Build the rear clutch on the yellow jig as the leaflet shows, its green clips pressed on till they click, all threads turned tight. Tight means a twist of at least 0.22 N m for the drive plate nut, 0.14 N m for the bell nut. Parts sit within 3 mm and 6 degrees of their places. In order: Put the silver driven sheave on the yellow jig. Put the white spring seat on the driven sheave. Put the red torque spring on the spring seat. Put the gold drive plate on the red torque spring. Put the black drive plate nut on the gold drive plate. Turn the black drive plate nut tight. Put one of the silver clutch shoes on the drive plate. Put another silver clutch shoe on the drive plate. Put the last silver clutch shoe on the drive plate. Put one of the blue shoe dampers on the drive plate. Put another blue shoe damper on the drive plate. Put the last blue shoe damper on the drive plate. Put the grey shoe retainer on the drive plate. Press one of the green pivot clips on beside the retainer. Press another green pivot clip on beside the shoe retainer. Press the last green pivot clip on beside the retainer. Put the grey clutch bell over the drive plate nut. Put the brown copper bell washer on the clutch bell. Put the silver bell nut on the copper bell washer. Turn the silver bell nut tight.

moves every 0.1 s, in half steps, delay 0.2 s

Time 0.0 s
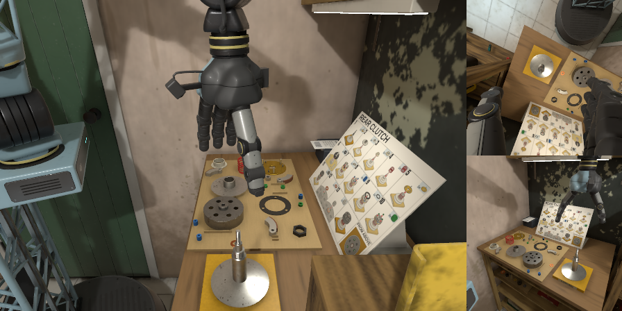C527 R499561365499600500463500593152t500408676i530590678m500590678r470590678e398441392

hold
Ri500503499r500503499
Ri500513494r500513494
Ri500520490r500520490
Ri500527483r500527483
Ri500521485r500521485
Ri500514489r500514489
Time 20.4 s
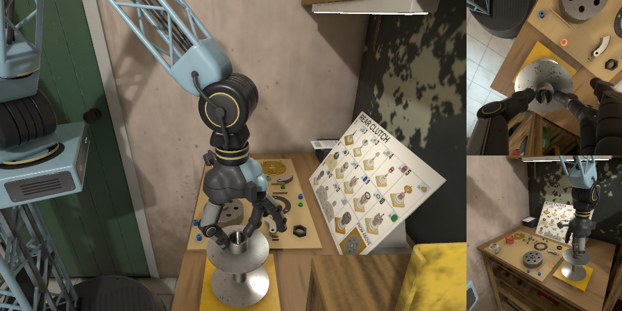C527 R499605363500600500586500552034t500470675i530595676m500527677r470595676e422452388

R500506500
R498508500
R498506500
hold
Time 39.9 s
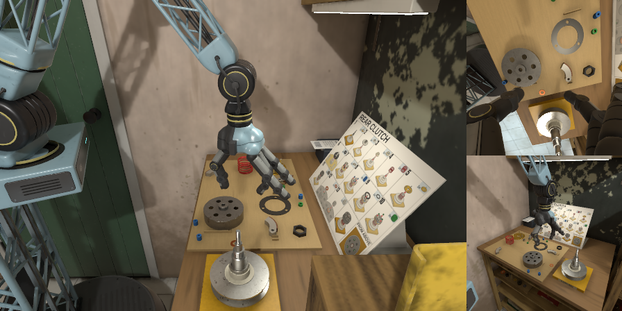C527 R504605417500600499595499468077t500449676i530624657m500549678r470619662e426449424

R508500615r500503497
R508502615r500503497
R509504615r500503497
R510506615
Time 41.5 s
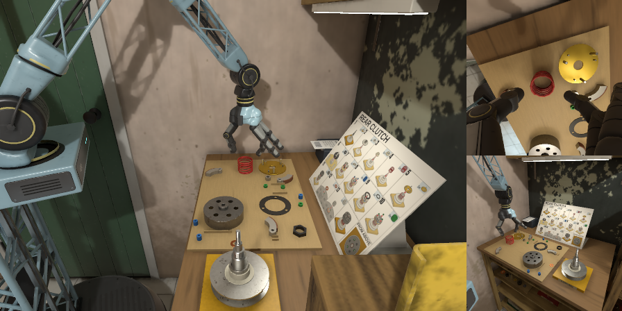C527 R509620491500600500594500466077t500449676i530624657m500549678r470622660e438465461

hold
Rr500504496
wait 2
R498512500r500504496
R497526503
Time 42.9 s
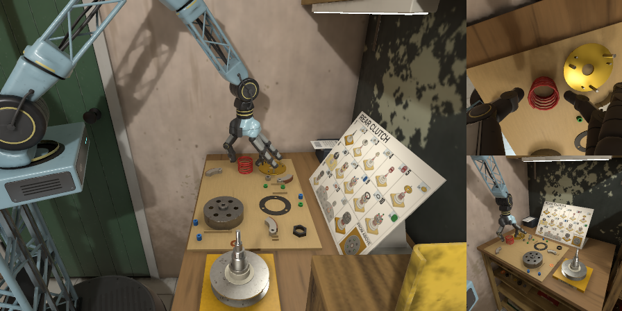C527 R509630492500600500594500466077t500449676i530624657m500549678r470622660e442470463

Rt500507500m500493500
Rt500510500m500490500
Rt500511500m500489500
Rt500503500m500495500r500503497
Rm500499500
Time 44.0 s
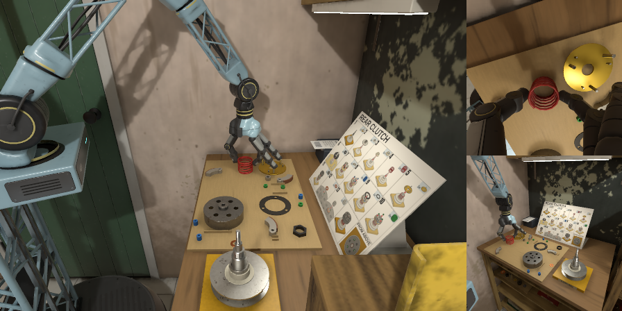C527 R509630492500600500594500466054t500460676i530620661m500537678r470618663e442470463

Ri500492505m500481496r500495504
Ri500492505r500494504
Ri500492505r500496503
R500498500i500492505r500499501
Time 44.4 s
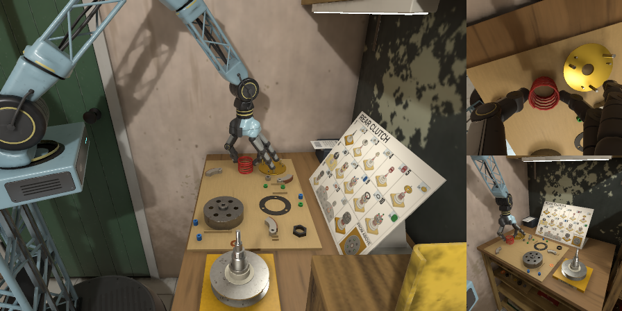C527 R509630492500600500594500466054t500460676i530608669m500537678r470609670e442470463

R500488498i500492505
R499474496
R498452482500502500500
R498438464
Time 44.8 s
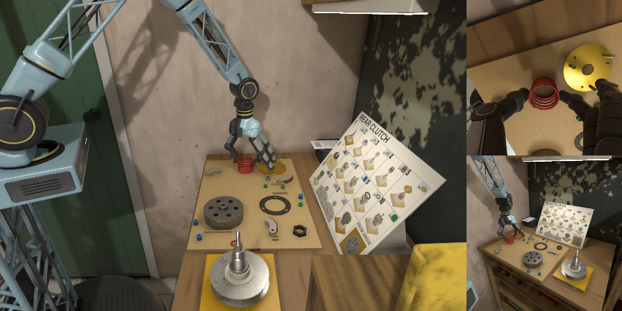C527 R509629492500600500594500466054t500460676i530600674m500537678r470607671e441468463

R496430437500502500500
R493432415500502500500
R492436401498504500500
R491442397498504500500
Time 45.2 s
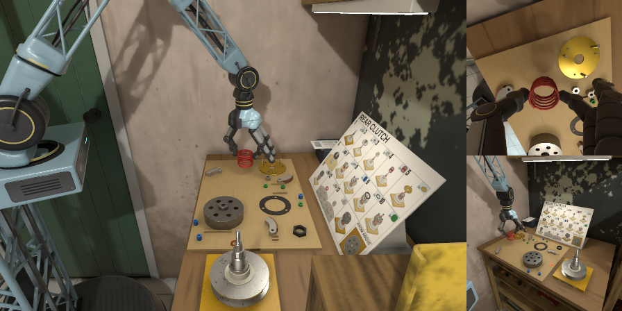C527 R508616483500600500594500465054t500460676i530598675m500537678r470608670e434459454

R491446395500504500500
R492448393500504502500
R492448391498504502500
R494450393
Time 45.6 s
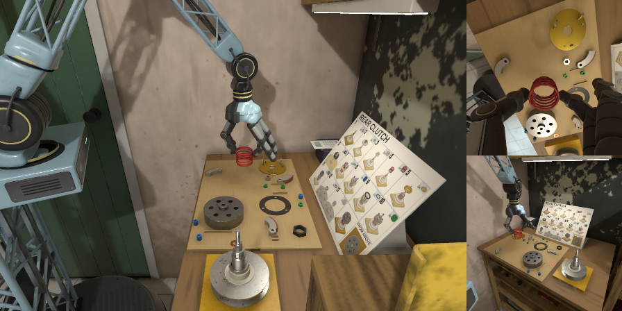C527 R507605462501600500593499462054t500460676i530598675m500537678r470608670e426451442

R492450393498504500500
R492450391
R492452391500504500500
R492454391
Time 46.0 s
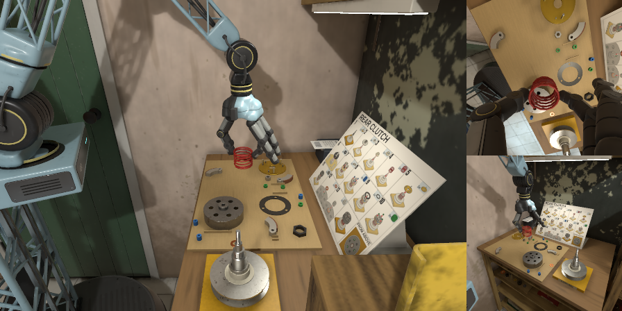C527 R505593438500600500591500460054t500460676i530598675m500537678r470608670e419446433

R492454391498504500500
R492456391498504500500
R492458391
R491460387498504500500
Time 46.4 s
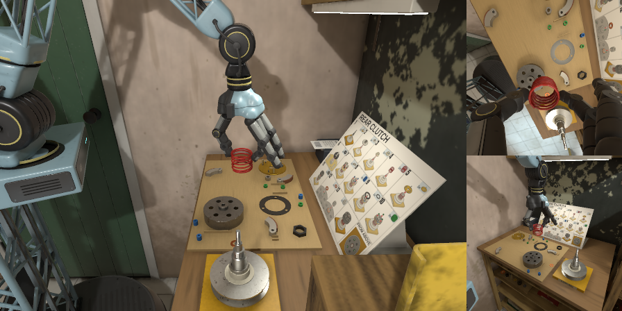C527 R504585418501600500591500458054t500460676i530598675m500537678r470608670e413442425

R493464387
R493468387500504500500
R492476385
R490480383498504500500
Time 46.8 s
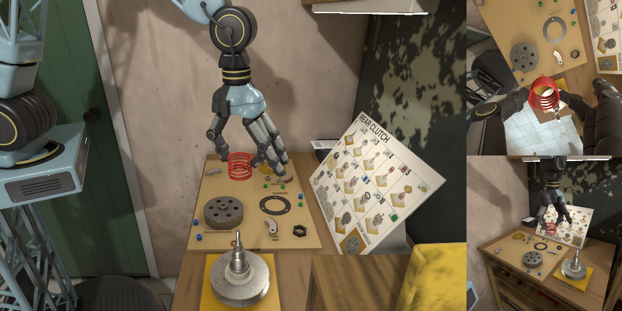C527 R502577396501600500590499456054t500460676i530598675m500537678r470608670e410441418

R491490389498504500500e508506461
R492502399
R494524419500502500500
R495542444
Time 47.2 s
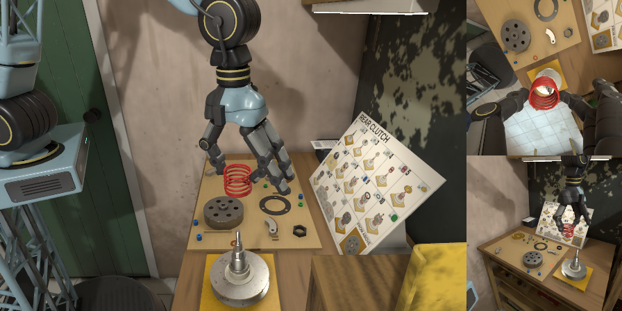C527 R500574373500600500589500453054t500460676i530598675m500537678r470608670e411442410

R500554471498502500500
R500558490
R500560500
R498560502
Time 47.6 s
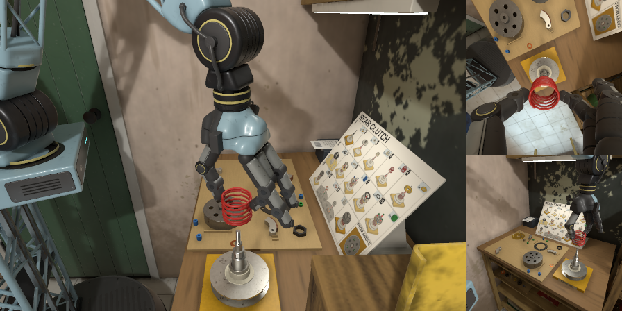C527 R500585362500600500588500453054t500460676i530598675m500537678r470608670e418446406

R498558500
R500558500
R500558500
R500558500
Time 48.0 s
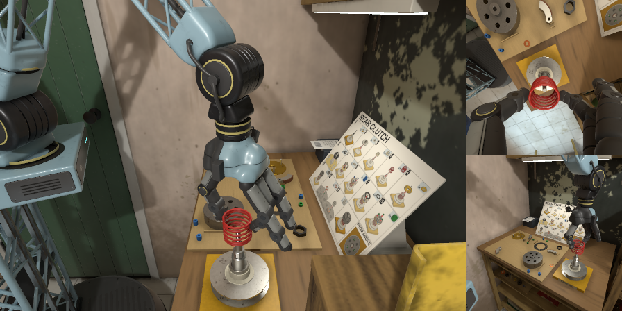C527 R500595363500600500588500452054t500460676i530598675m500537678r470608670e424449404

R500554500
R500548502
R500534502
R498520500
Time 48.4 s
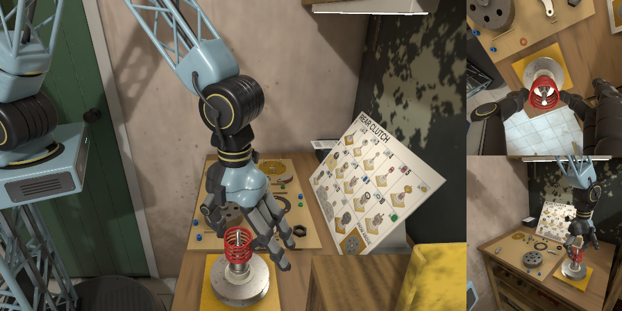C527 R500607363500600500588500453054t500460676i530598675m500537678r470608670e431454402

hold
hold
hold
hold
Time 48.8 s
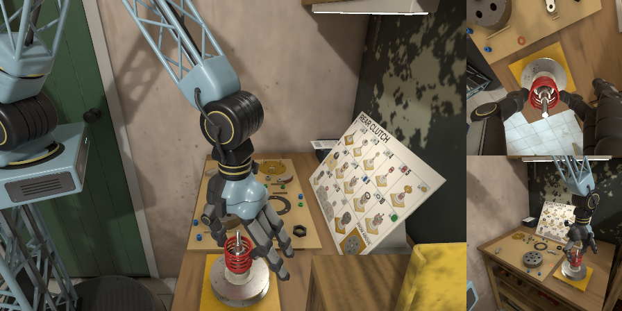C527 R499611363500600500588500453054t500460676i530598675m500537678r470608670e432455401

R502500500
R502502502
R502508502
R500510500
R500512500
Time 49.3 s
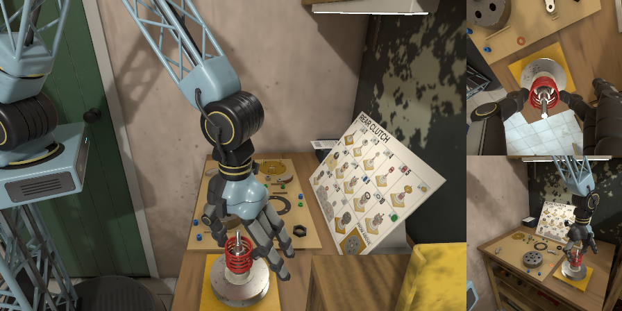C527 R500612363500600500588500453054t500460676i530598675m500537678r470608670e433455401

R500510500
R498510500
R500510500
R500510500
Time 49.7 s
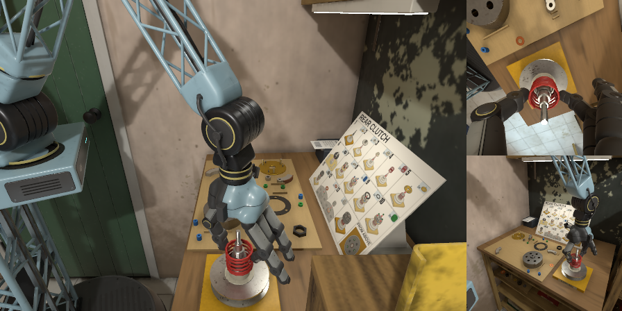C527 R500614363500600500588500453054t500460676i530598675m500537678r470608670e434457401

R500510500
R498510498
R498512500
R500512500
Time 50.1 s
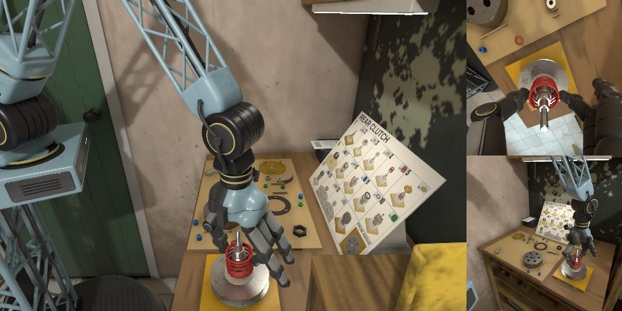C527 R500616363500600500588500453054t500460676i530598675m500537678r470608670e435458400

R500512500
R500510500
R500508500
R500498500
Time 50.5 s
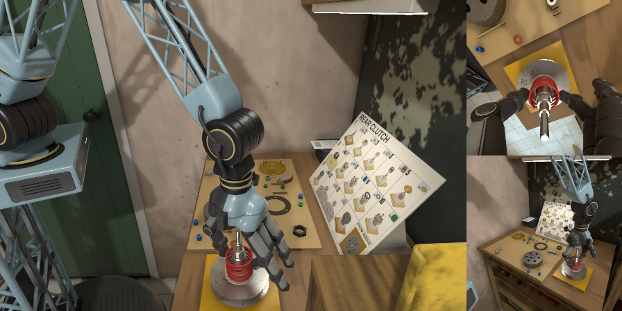C527 R500618363500600500588500453054t500460676i530598675m500537678r470608670e437459400

hold
hold
hold
hold
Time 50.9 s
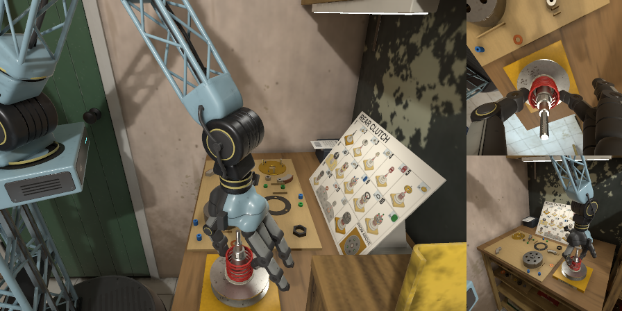C527 R500618363500600500588500453054t500460676i530598675m500537678r470608670e437459400

hold
R500494500
R500488500
R500484500
R498484500
R500486500
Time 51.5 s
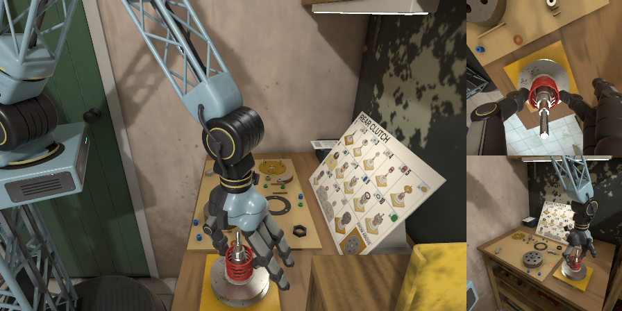C527 R500617363500600500588500453054t500460676i530598675m500537678r470608670e435458400

R500486500
hold
hold
hold
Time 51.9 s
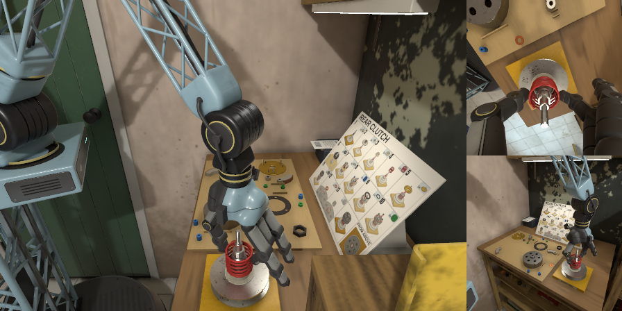C527 R500614363500600500588500453054t500460676i530598675m500537678r470608670e434457401

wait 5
R498500502
R498502502
R500506502
R500510500
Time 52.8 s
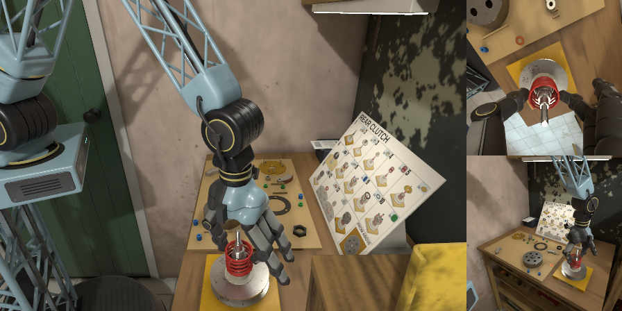C527 R500615363500600500588500453054t500460676i530598675m500537678r470608670e434457401

R500510500
R498510500
R498510500
R500508500
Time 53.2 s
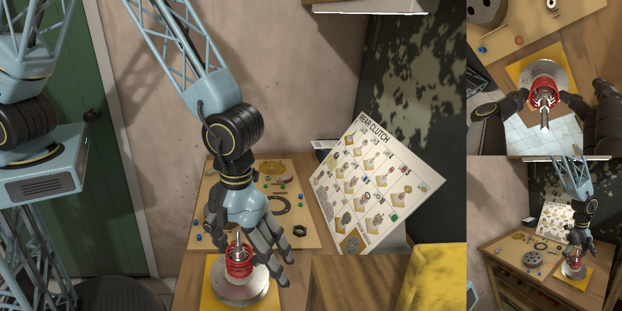C527 R500617363500600500588500453054t500460676i530598675m500537678r470608670e435458400

R500504500
hold
hold
hold
Rt500509499m500485497r500499500
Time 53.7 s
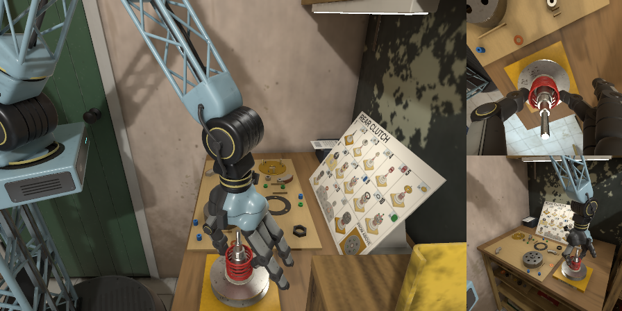C527 R500618363500600500588500453054t500460676i530598675m500537678r470608670e436458400

Rt500497504i500498501m500501503r500495503
Rt500471506i500495502m500527505r500492504
Rt500457502i500493502m500540504r500489505
Rt500455497i500494502m500544498r500491504
Rt500470494m500530494r500491503
Rt500486496
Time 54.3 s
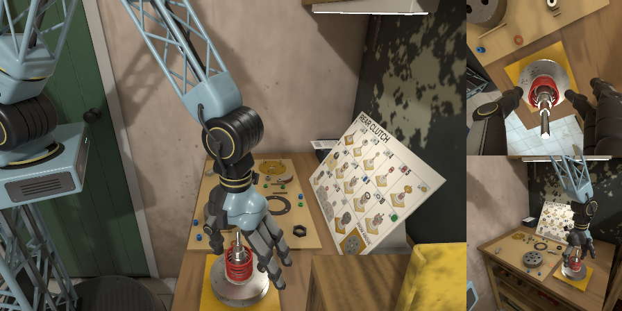C527 R500618363500600500588500453116t500430682i530592678m500568684r470597676e436458400

Rt500493497
Rt500497498
R500492500t500502499i500496500m500497500r500496500
R501478504t500506499i500493500m500493500r500493500
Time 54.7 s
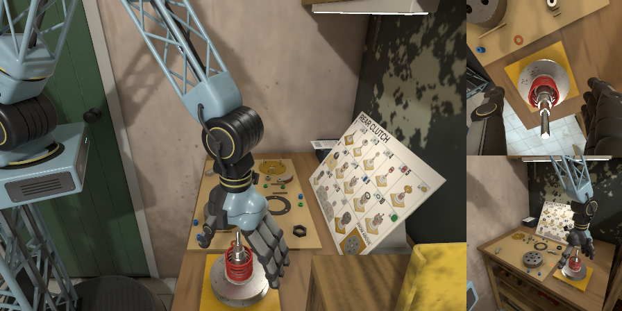C527 R500618363500600500588500453152t500408677i530591678m500590678r470590678e436458400

R504462520t500509500i500491500m500491500r500491500
R511452547t500510500i500490500m500490500r500490500
R519454576t500509500i500490500m500490500r500490500
R524468599t500508500i500490500m500490500r500490500
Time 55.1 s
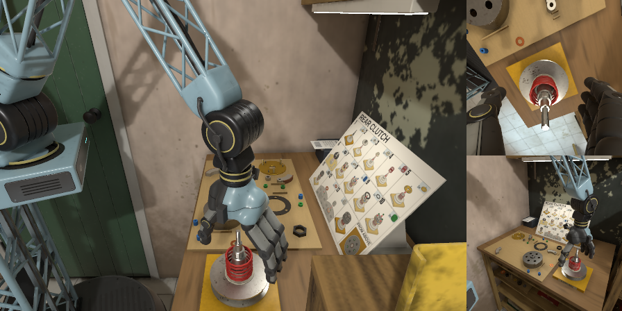C527 R500613365500600500588500453142t500416676i530581679m500581679r470581678e433455404

R529480610t500506499i500490499m500490499r500490499
R530490614502502502500t500506499i500490499m500490499r500489500
R530492614t500507499i500489500m500489500r500489500
R528496615t500508499i500489500m500489500r500489500
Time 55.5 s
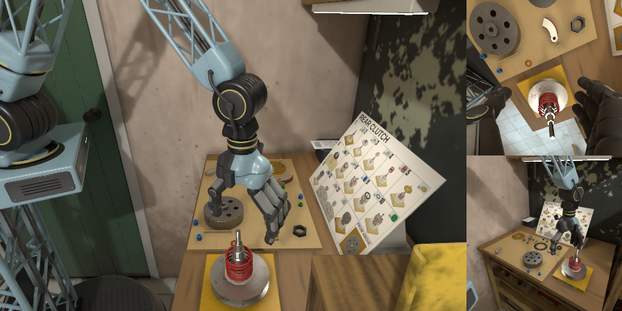C527 R505606385500600500588500452119t500425676i530568678m500568678r470568678e431452415

R528500617t500509500i500494500m500494500r500495500
R528504615t500509500i500495500m500495500r500495500
R530506614t500510500i500496500m500496500r500496500
R530506614t500499500i500499500m500499500r500499500
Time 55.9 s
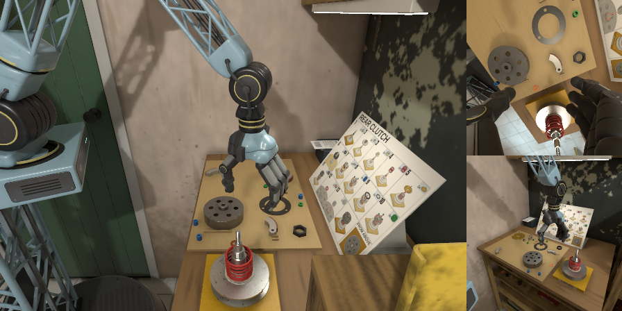C527 R511606408500600500587500452100t500434676i530557678m500557678r470557678e432453425

R530508614t500508500i500493500m500493500r500494500
R530508614t500501500i500499500m500499500r500499500
R527510613500502500500t500504500
R528510615t500505500i500499500m500499500r500498500
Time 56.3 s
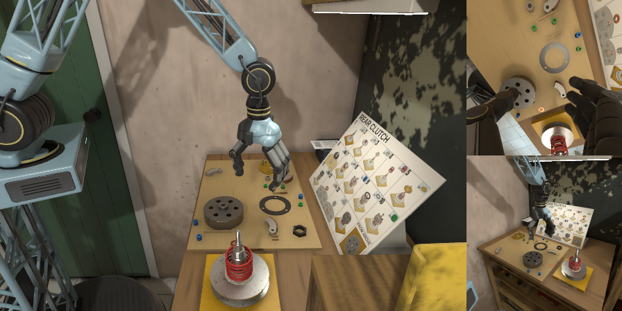C527 R517607431500600500588500452089t500440676i530553678m500552678r470553678e436456436

R530510614t500517499i500492500m500492500r500492500
R529512612502500500500t500502500i500501500m500501500r500501500
R529516612i500503500m500503500
R527518613
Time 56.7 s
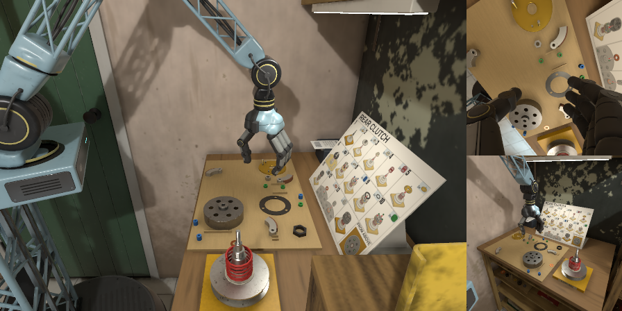C527 R523609455499600499587500451076t500450676i530549678m500549678r470549678e439461448

R527520613
R527522611
R527530603
R525538591502502500500
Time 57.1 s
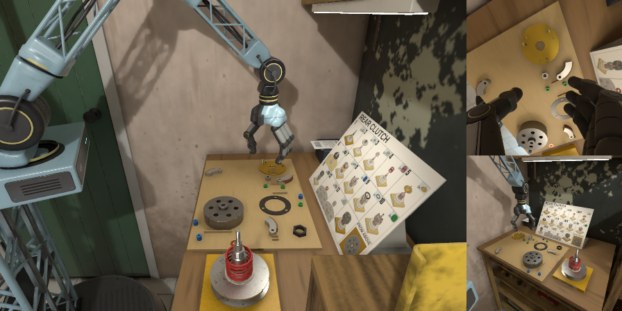C527 R528613477499600500587500451085t500445676i530553678m500553678r470553678e444469460

R518544570
R513546546
R506540525
R502530510
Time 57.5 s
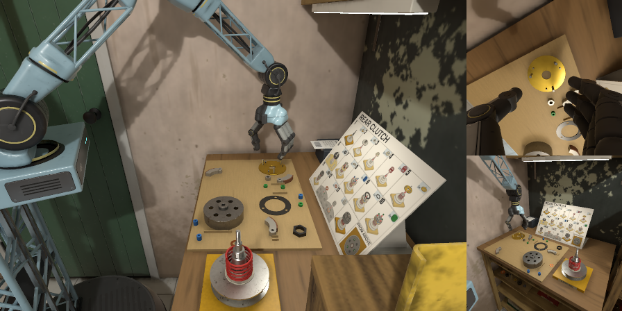C527 R533621494499600500586501450085t500445676i530553678m500553678r470553678e448479469

R500516502
hold
hold
hold
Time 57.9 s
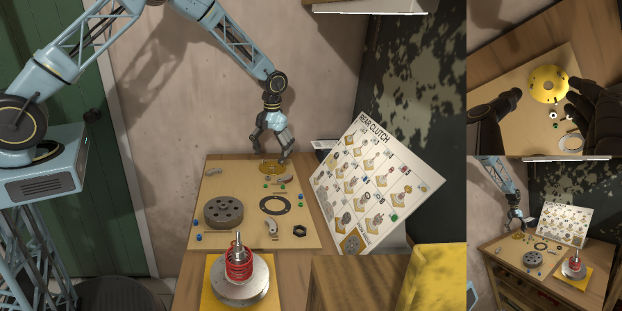C527 R534627497499600500587501450085t500445676i530553678m500553678r470553678e450481470

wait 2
R500516500500502498500
R500530500
R498534500500502500500
R500524500500502500500
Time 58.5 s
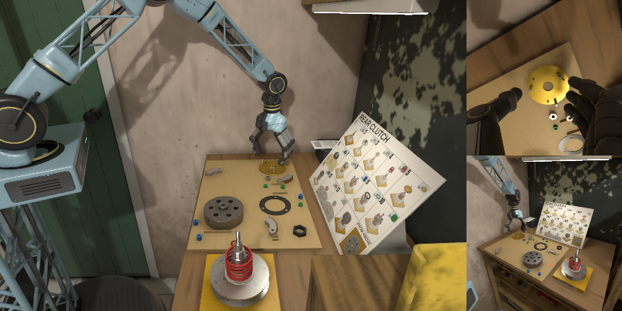C527 R533630497500600500586500449085t500445676i530553678m500553678r470553678e451483471

R500514498
hold
hold
Rt500502500i500498500m500498500r500498500
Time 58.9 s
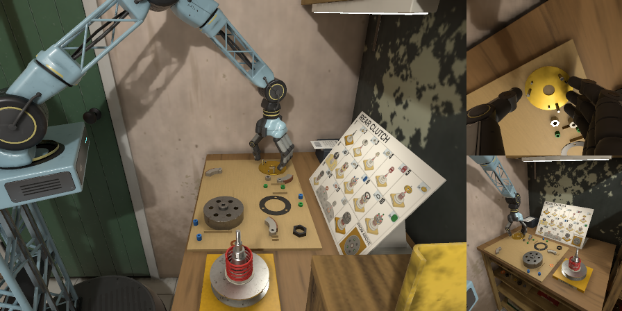C527 R533633497500600500586500448085t500445676i530553678m500553678r470553678e452484471

Rt500505500i500495500m500495500r500495500
Rt500509500i500491500m500491500r500491500
Rt500511500i500489500m500489500r500489500
Rt500507500i500495500m500495500r500495500
Rt500506499i500497500m500497500r500497500
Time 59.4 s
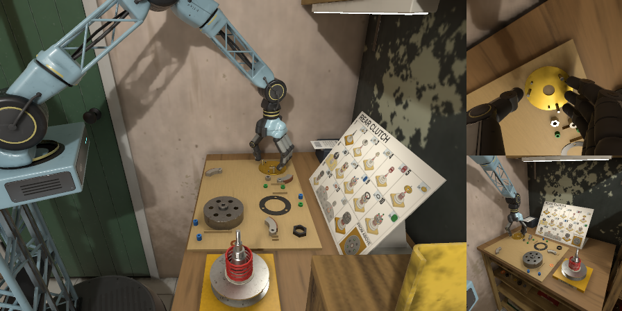C527 R533633497500600500586500448074t500450676i530547678m500547678r470547678e452484471

Rt500513498i500494499m500494499r500494499
Rt500520496i500489499m500490499r500489499
Rt500520495i500488498m500491498r500488498
Rt500521495i500484498m500491499r500485498
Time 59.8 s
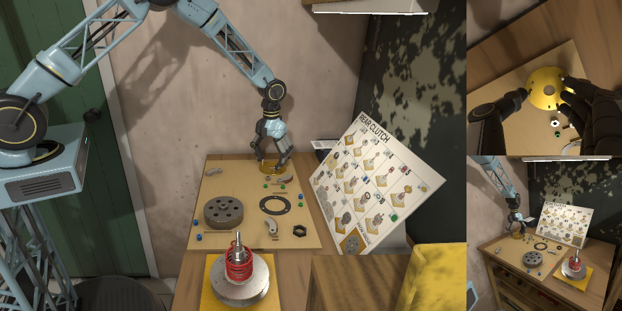C527 R533633497500600500586500448058t500457676i530544678m500538677r470543678e452484471

Rt500521495r500484497
Rr500484498
hold
hold
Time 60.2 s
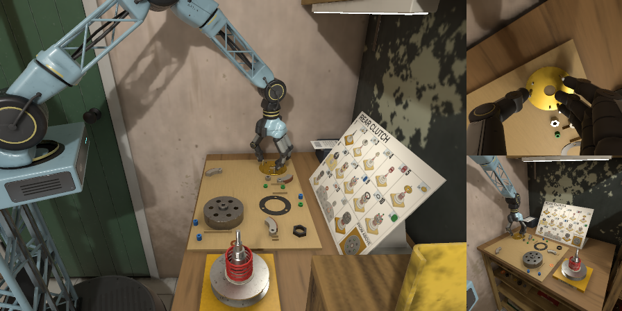C527 R533633497501600500586500448048t500458675i530543678m500529676r470543678e452484471

R500486500
R499472496
R494452483500504500500t500491503i500503501m500508502r500503501
R490440465500506500500i500509502m500509502r500509502
R488444456500506500500
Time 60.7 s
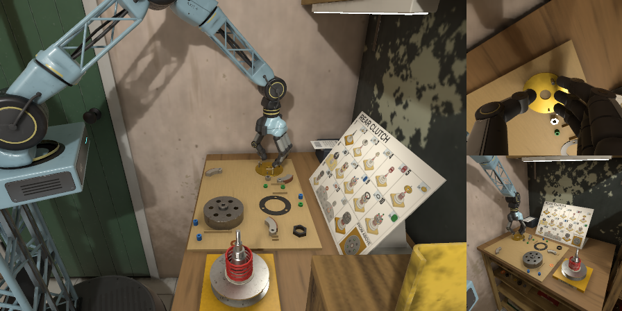C527 R533630496500600500586500448030t500476671i530529676m500529676r470529676e450481470

R491470469t500493501
Ri500501500r500501500
R500502502
R500500500500500500500
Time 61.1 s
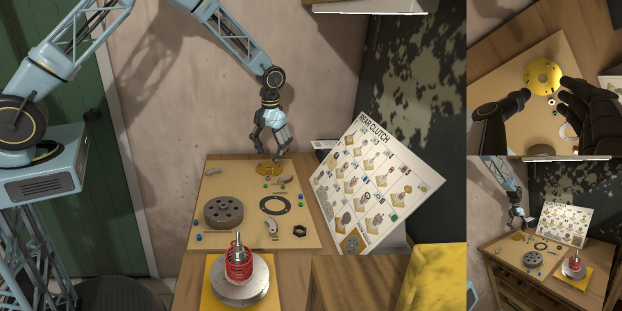C527 R532621490501600500584500445054t500461676i530538678m500538678r470538678e446475466

R500498498
hold
hold
hold
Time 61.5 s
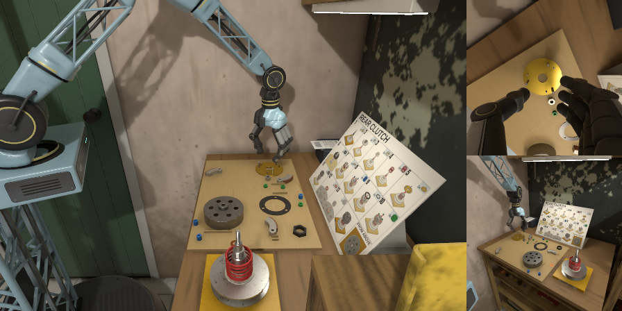C527 R532621489501600500584500445055t500460676i530538678m500538678r470538678e446475466

hold
R500494500
R500490500500498500500
R499486504500494500500
R496488509500490500500
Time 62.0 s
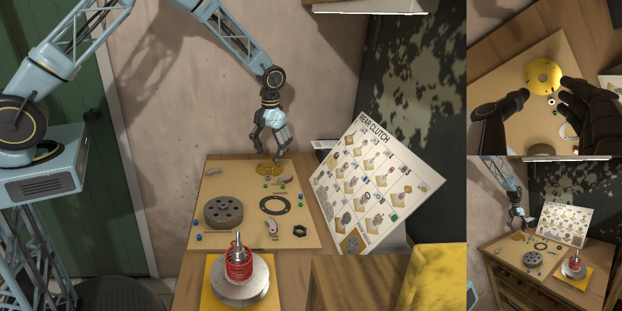C527 R532620490501600500584500445055t500460676i530538678m500538678r470538678e446475466

R495494515500488500500
R492504518500486500500t500498500i500502500m500502500r500502500
R493514516500484500500t500495500i500505500m500505500r500505500
R493520514500484500500t500492500i500508500m500508500r500508500
